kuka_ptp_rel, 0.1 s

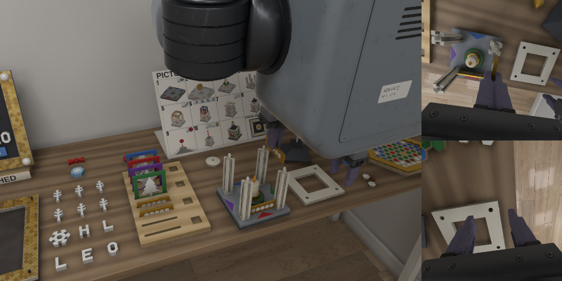R joints 66 60 -122 120 -45 -35 49, 240 -289 66, 0 0 -100, -100 1 0, 56. L joints 91 -8 -114 106 -68 -11 23, 301 -70 203, 9 0 -100, -1 -100 0, 5. Torso joints 671. Base. Camera -377 420 749, 76 -34 -55, -40 -92 2

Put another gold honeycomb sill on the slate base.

R: GRIP(56.1)
L: PTP_REL {A1 -0.63, A2 -0.06, A3 -0.67, A4 -0.60, A5 0.52, A6 -0.52, A7 -0.53}
L: GRIP(0.0)
